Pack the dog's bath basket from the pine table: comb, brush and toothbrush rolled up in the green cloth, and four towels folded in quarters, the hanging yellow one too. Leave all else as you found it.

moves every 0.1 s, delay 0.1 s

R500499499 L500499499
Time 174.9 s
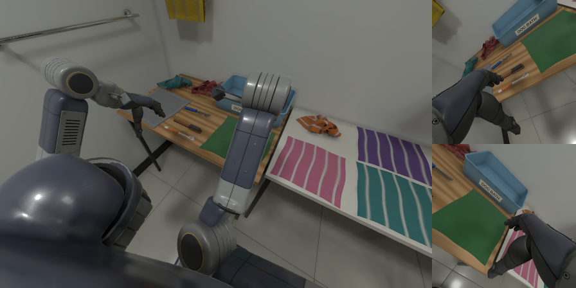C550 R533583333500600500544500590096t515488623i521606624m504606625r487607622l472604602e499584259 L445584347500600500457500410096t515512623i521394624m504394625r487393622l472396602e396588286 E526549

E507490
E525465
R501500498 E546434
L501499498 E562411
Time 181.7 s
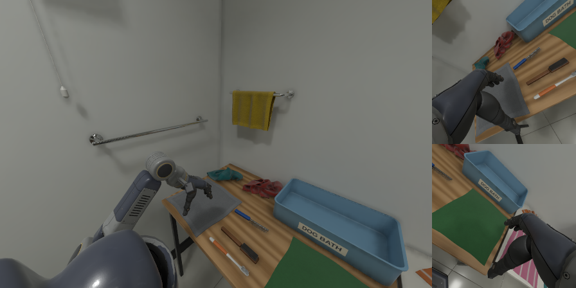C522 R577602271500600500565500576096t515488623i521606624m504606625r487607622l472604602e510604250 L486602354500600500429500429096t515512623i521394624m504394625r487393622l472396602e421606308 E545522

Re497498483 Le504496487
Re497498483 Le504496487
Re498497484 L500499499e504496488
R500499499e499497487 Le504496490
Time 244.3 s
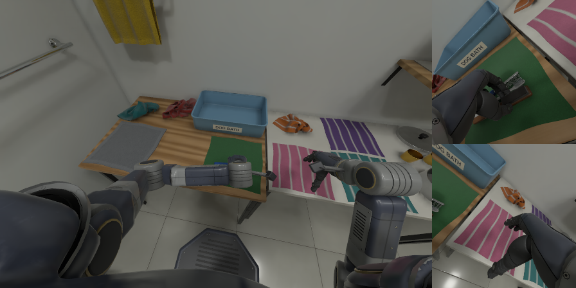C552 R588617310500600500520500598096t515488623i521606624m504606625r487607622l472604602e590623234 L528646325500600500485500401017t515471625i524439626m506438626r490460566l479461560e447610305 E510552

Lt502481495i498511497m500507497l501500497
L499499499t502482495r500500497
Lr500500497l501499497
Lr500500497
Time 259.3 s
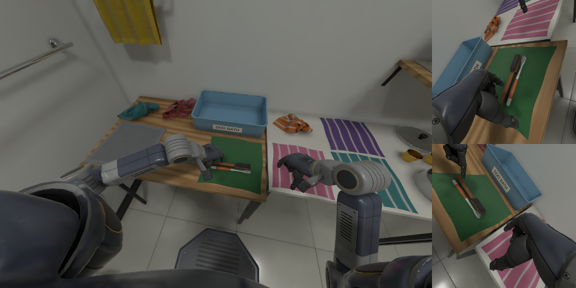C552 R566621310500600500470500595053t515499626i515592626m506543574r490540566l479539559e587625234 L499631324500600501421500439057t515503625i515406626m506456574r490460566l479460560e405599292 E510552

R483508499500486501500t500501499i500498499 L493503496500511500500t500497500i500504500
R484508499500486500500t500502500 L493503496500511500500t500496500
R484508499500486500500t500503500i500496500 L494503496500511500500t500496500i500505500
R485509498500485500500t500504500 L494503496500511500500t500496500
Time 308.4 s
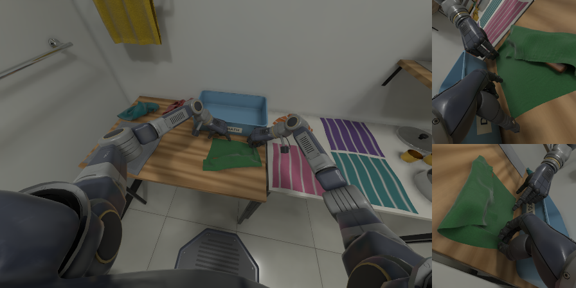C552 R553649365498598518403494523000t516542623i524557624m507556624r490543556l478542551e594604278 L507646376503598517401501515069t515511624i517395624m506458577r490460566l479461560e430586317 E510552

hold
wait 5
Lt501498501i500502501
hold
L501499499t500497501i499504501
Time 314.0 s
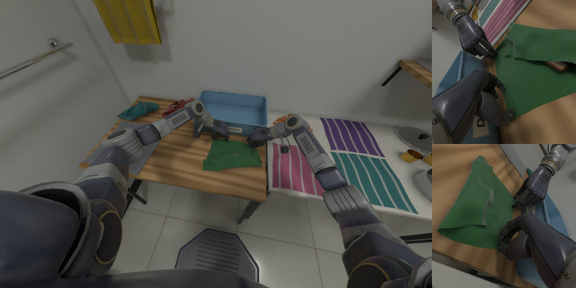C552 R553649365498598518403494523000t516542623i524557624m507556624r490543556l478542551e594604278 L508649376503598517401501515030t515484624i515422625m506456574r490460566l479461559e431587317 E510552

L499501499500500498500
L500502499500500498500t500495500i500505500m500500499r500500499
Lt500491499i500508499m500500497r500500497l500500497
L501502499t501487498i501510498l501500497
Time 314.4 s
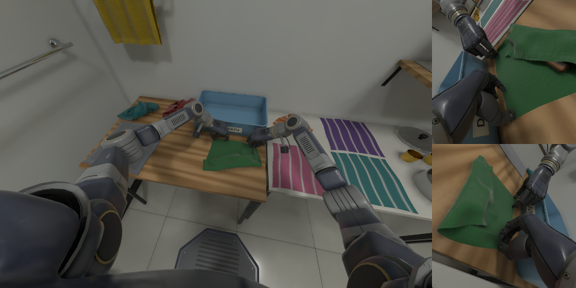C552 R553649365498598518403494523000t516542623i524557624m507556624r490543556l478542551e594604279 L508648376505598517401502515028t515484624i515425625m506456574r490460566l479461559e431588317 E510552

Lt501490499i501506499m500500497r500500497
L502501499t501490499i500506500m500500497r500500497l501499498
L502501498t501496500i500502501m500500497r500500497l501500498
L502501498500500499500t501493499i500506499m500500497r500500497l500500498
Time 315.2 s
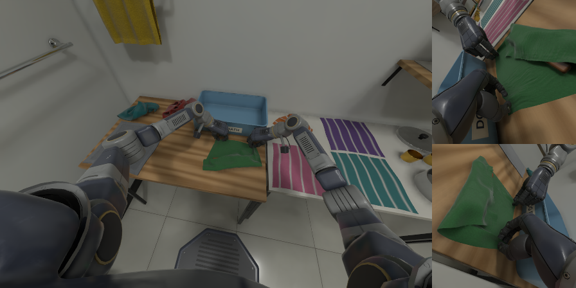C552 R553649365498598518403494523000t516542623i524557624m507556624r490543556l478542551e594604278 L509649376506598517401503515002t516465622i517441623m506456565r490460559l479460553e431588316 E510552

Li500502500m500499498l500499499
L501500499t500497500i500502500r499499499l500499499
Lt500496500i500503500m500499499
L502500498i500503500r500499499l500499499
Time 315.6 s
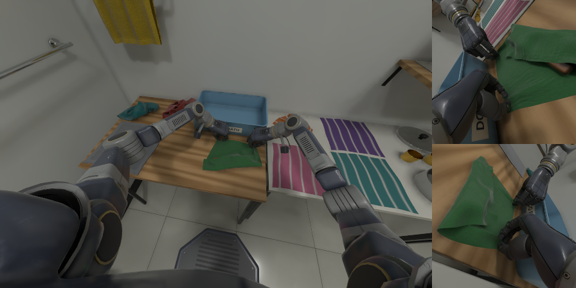C552 R553649365498598518403494523000t516542623i524557624m507556624r490543556l478542551e594604278 L510649376507598517401504515000t515462622i517443623m506456563r490459557l478459552e432589316 E510552

Lt500496499i500504499r500499499
L502500499500501499500t501496499i501504499r500498499
hold
L501500499
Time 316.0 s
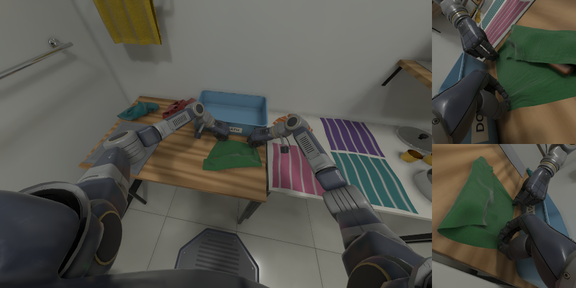C552 R553649365498598518403494523000t516542623i524557624m507556624r490543556l478542551e594604278 L510649376507598517401505516000t516460622i517445623m506455562r490457556l478458551e432589316 E510552

L501500498i500504499
L502500498
Lt500496499
L501500499i501504499
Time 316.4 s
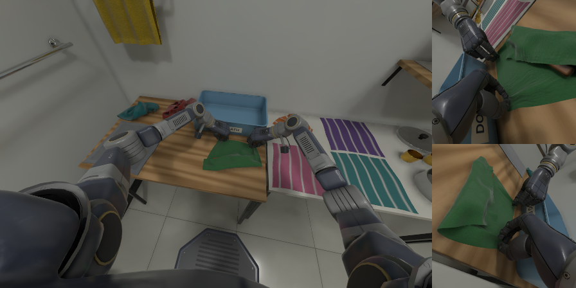C552 R553649365498598518403494523000t516542623i524557624m507556624r490543556l478542551e594604278 L511649375508598517401505516000t516460622i517445623m506455562r490457556l478458551e432589316 E510552

L501500499
Li501505499
Lt501495499
hold
Lt501494498i501505498
Lt501493498i501506498
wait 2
R500496498501499500500 L500496498
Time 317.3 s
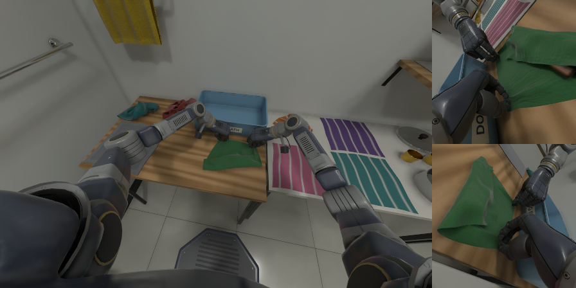C552 R553649365498598518403494523000t516542623i524557624m507556624r490543556l478542551e594604278 L511649375507598517401505516000t516460623i517446624m506455562r490457556l478458551e432589317 E510552

R500492497501498500500 L500492497
R499488496501498499500 L499487496501499500500
R498486494502498499500t500501500i499499500m499499500 L498484493502500500500t500497499i500503499
R497486492t499499500r500499502l501499502 L497482490503500500500t500499500i500501500m500500501r500500501l500500501e486491499
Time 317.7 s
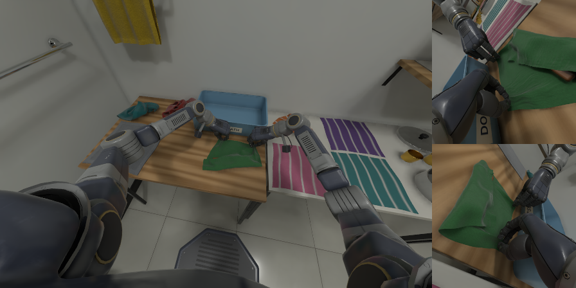C552 R552645364498598519402495520000t516542623i524557625m507556624r490543556l478542551e595603278 L511645374507598518401505516000t516460623i517446624m506455562r490457556l478458551e430588316 E510552

R497486491503499500500r500499503 L497480488503500500500m500500503r500501502l501501502
R496485489504500500500l501499503 L497479486503500500500t500499500i500501500r500501502
R495486486503500500500 L497479483503500500500m500500503r500501502l501501502
R495487484503500500500r500500501l500499501 L496480479504500500500
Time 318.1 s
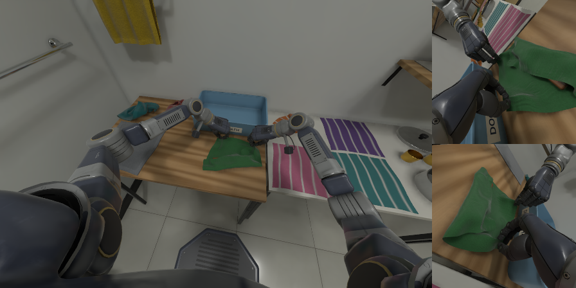C552 R551639360499597524402494519001t515540623i523557625m506556624r490542559l479541554e597605274 L510636369507597523401504516000t515460623i517445624m506455565r490458558l479459553e423585315 E510552

R494488482504500499500 L495481477504500499500t500498500i500502500
R494490480505500499500 L495484475504500499500e481495491
R494493479505500500500l501500501 L495487474505500500500i500502499e482494491
R494496479504500500500 L495490473505500500500t500497499i500503499e483497489
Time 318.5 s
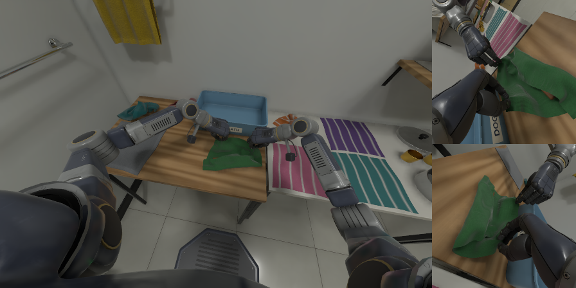C552 R549634353499595530402493519001t515540623i523557625m506556624r490542560l478540554e598609267 L508629359508595529401503516000t515460624i517446625m506455566r490458559l479459554e415583311 E510552

R494498478504500499500 L495494473504500499500e484500488
R495499478504500499500 L495497474504500499500
R495499478504500500500e497511478 L495498474504500500500
R496501479504499500500 L496501476504500500500
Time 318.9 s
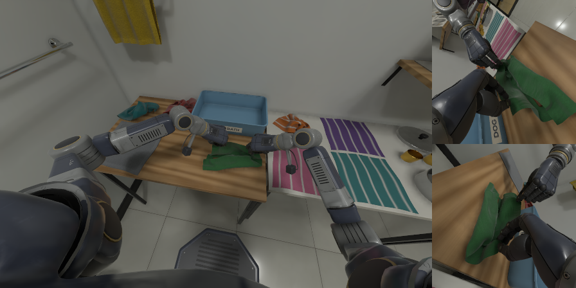C552 R547633344500593537402493518001t515540623i523557625m506556624r490542560l479540555e597615258 L506626348509593536401503516000t515460624i516446625m506455567r490458559l479459554e407582306 E510552

R497503480504499500500 L496504478504500500500
R497506480504500500500 L497507480504500500500
R498506482504500499500 L497509482504500500500
R499504489503500499500 L498506489
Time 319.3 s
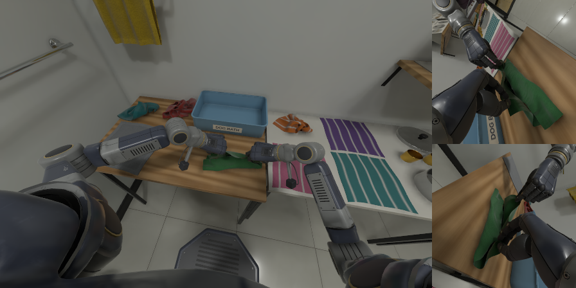C552 R545635336500590543402492518001t515540623i523557625m506556624r490542560l479540555e593621247 L504629339509591541401502516000t515460624i516446625m506455567r490458559l479459554e402584300 E510552

hold
L500501499500501500500
hold
hold
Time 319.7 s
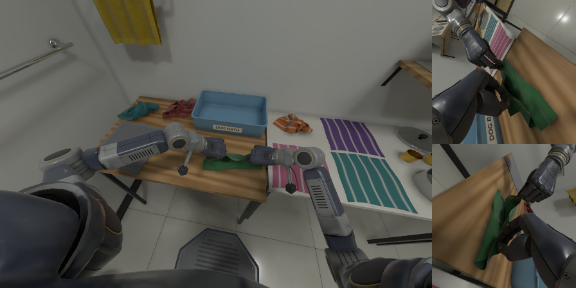C552 R545636334501590544402492517001t515540623i523557625m506556624r490542560l479540555e590623243 L504630338509590543401502517000t515460624i516446625m506455567r490458559l479459554e401586298 E510552

L500499499
hold
L501499499
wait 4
R500502491502500500500 L498505491502500500500
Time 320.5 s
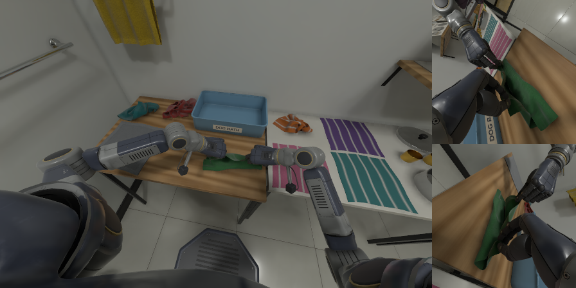C552 R545636334501590544402492517001t515540623i523557625m506556624r490542560l479540555e591623243 L504630338509590543401502517000t515460624i516446625m506455567r490458559l479459554e401586298 E510552

R499505483504500500500 L497510484504500499500
R498506481505500500500 L496511481505499499500
R499506482504500499500e471512475 L497511482505500499500
R500507484504500499500e468510478 L498512484504500500500
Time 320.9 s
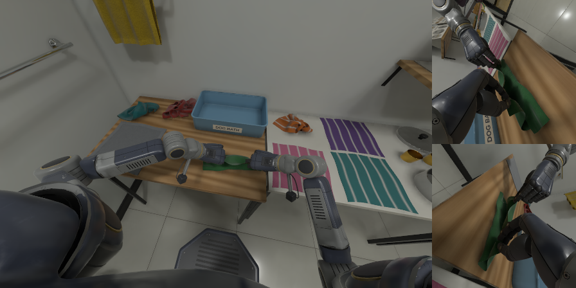C552 R545638329501587549402491517001t515540623i523557625m506556624r490542560l479540555e582627235 L503633333510588547401502516000t515460624i516446625m506455567r490458559l479459554e399590293 E510552

R500508486504500499500e466508480 L498513486504500500500
R500505491505500499500e496499482 L498513487504500500500
R500505491505500499500e541485478 L497513488504500500500
R500510487e551480476 L498512490504500500500
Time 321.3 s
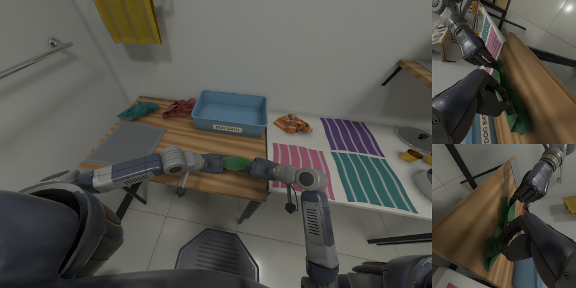C552 R545640324502583555402491517001t515540623i523557625m506556624r490542560l479540555e573629226 L502639327510585552401501517000t515460624i516446625m506455567r490458559l479459554e398596285 E510552

R499511487501500501500e532484481 L499511492503500500500
R499508491502500501500e517490486 L499510493502500500500
R499506493502500500500e513491489 L498509495502500500500
R499506494502500500500e512492492 L499507496503500499500
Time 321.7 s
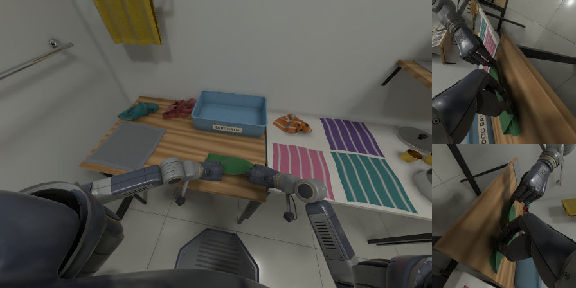C552 R544644320502582558402491516001t515540623i523557625m506556624r490542560l479540555e588623218 L501644324510582556401501517000t515460624i516446625m506455567r490458559l479459554e397600278 E510552

R499506496502500500500e512492494 L499506497
R499504497502500500500e508494496 L499505497501500500500
L500502498
hold
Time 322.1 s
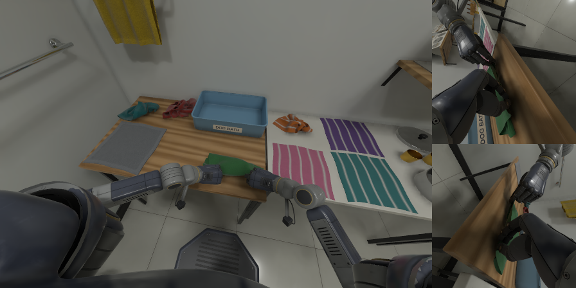C552 R544647318502580560402491516001t515540623i523557625m506556624r490542560l479540555e593619215 L501647323511580559401501517000t515460624i516446625m506455567r490458559l479459554e397602274 E510552

hold
hold
Re504498501 L500500499501500500500r500500501
R500500499r500499501e508496502 Lt500499500i500500499m500500502r500500502l500500502
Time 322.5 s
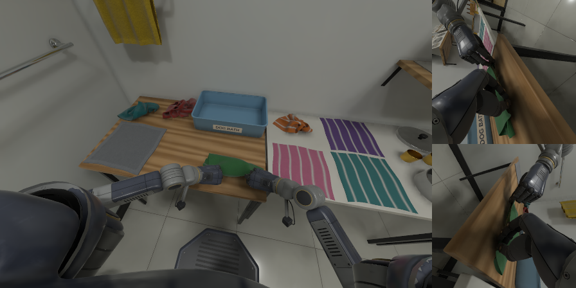C552 R544647318502580560402491516001t515540623i523557625m506556624r490542560l479540555e593619214 L501647323511580559401501517000t515460624i516446625m506455567r490458559l479459554e397602274 E510552

R500501499t500499500i501501500m501501500l500500501e510495502 L500501499t500504500i499496500m500502504r500502503l500501504
R500501499t500494501i501504501m501505501r500498503l500500502e509495502 Lt500507501i499494501m500500503r500502504
R500500498t500490502i501507501m500508501r500498504e509494501 L499500498t500510501i499491501m500500502r500502504l500500503
R500500498t500491501l500500502e509495501 Lm500500502r500500502l500500502
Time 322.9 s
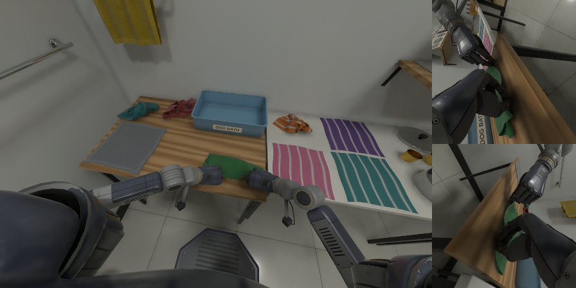C552 R544647318502580560402491516004t515538623i524558625m506557625r490541562l479540556e597617215 L501647323511580560401501517000t515463624i516443625m507457570r490460562l479460557e397602274 E510552

Rm500504500r500500502l500500502e505497501 Lm500500502r500500502
Rr500501501 L500500499m500500502
Rr500501501 Lm500500502r500499501
Rt500497500i500504500m500503500l500499501 Lt500503500i499496500l501501501
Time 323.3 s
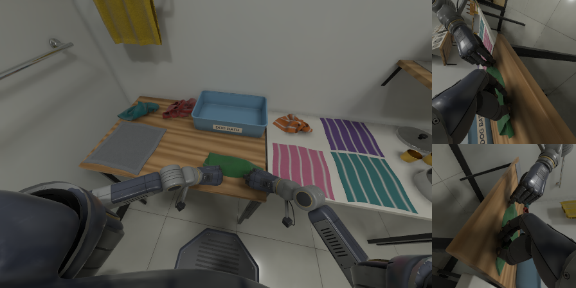C552 R544647318502580560402491516019t515530624i524564626m506564625r490540565l479540558e599616216 L501647322511580559401501517009t515470625i515436625m507456573r490460565l478460559e397602273 E510552

Re504498501
R500499498t500497500 Li500497500
Rm500501500e506496502 Li500499500
Rt500496500i500503500m500504500 Lt500504500i500497500
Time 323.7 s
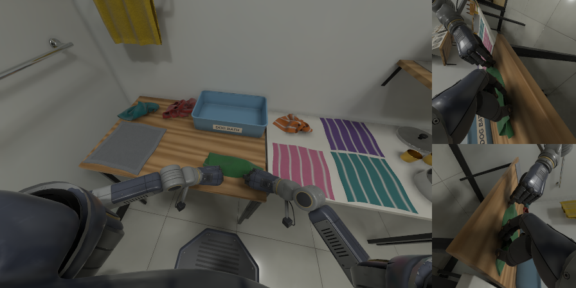C552 R544647318502580560402490516025t515527624i524568626m506567625r490540566l478539559e600615216 L501647322511580559401501517014t515473625i515433625m507456574r490459566l479461560e397602273 E510552

Re505497502
L499499498
Re505496502
Rt500497500i500503500m500503500 Lt500503500i500496500
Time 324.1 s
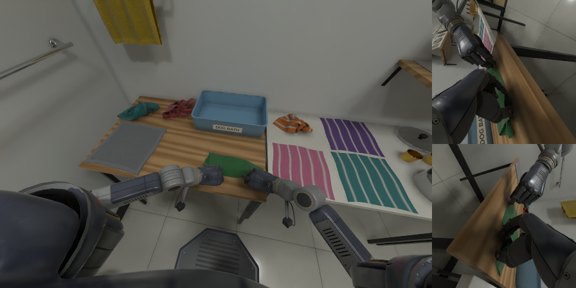C552 R544647318502580560402490516032t515523624i524570626m506571625r490540566l478539559e602613216 L501647322511580559401501517018t515477625i515430625m507456574r490459566l479461560e397602273 E510552

hold
R500499498t500496500i500503500m500503500e507495502 L500499499t500503500
R501498498t501496500i500504500m500504500e511492503 L499499498t501504500i500496500
R501497498e510492503 L499497498499500500500
